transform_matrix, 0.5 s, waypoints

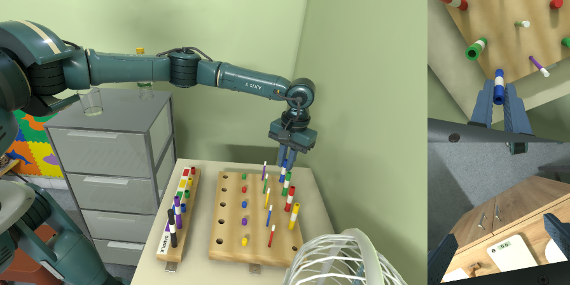R 306 -295 312, 0 0 -100, 0 100 0, 110. L 555 475 64, 0 -1 -100, -92 40 0, 14. Base. Camera 568 -106 483, -31 78 -54, 93 38 2
right matrix: -1.000 0.001 0.001 0.306 0.001 1.000 0.000 -0.295 -0.001 0.000 -1.000 0.312; gripper: 0.110
left matrix: -0.397 -0.918 0.003 0.555 -0.918 0.397 -0.005 0.475 0.004 -0.005 -1.000 0.064; gripper: 0.014
base: 0.000 0.000 0.000

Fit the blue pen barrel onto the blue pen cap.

left matrix: -0.397 -0.918 0.003 0.555 -0.918 0.397 -0.005 0.476 0.004 -0.005 -1.000 0.097; gripper: 0.000
